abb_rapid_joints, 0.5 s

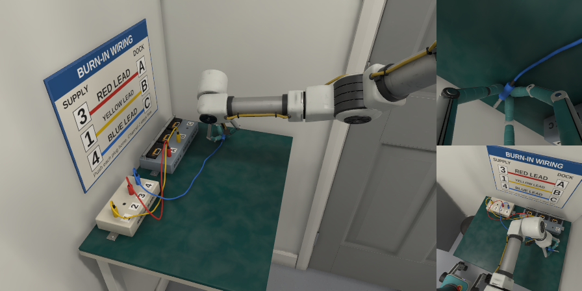R joints 27 35 -26 64 13 -82 3, 566 -599 14, 4 -47 -88, 100 9 0, 9, tips 0 -17 199, 6 5 197, -8 5 198. Torso joints 505. Base. Camera 319 288 669, 22 -76 -60, -96 -28 0
MoveAbsJ [27.2,34.5,-25.8,64.5,12.8,-82.5,3.3], vmax, fine, tool0;
g_MoveTo 9.4;
Set_thumb [0.0,-16.6,199.2];
Set_index [5.7,5.0,197.4];
Set_middle [-7.8,4.6,198.3];
Set_torso [504.8];
Set_base [0.0,0.0,0.0];

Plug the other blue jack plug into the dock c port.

MoveAbsJ [25.6,32.0,-33.6,63.6,-4.1,-83.6,14.7], vmax, fine, tool0;
g_MoveTo 0.3;
Set_thumb [0.0,-2.6,194.6];
Set_index [6.0,-5.6,195.6];
Set_middle [-5.3,-2.3,196.0];
Set_base [0.0,-0.1,0.0];
